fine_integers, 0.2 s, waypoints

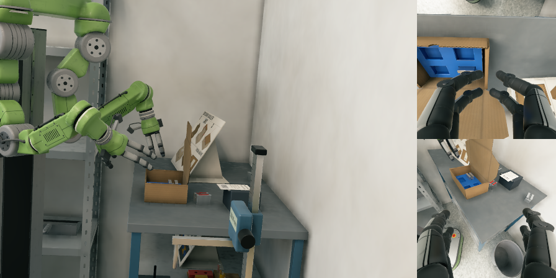R 445 -47 196, 9 82 -57, 99 -1 13, 126, tips 18 -74 147, 18 74 147, -18 74 147, -18 -74 147. L 270 397 132, 28 18 -94, -54 84 0, 21, tips 19 24 145, 18 -14 143, -18 -14 143, -18 13 143. Base. Camera 1370 -1410 537, -44 89 -15, 89 45 8
44502,-4672,19618,-16321,-17268,-9886,12610,1842,-7382,14668,1842,7364,14674,-1842,7364,14674,-1842,-7363,14674,27026,39650,13185,-7958,26970,1328,2138,1850,2369,14473,1842,-1369,14306,-1842,-1376,14309,-1842,1346,14301,0,0,0

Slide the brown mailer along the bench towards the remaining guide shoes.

44545,-4664,19597,-16320,-17273,-9891,12610,1842,-7381,14669,1842,7362,14675,-1842,7362,14675,-1842,-7362,14675,28042,40209,10539,-8068,27311,1146,3621,1851,2624,14677,1842,-2599,14629,-1842,-2608,14631,-1842,2628,14672,-2,-21,-3
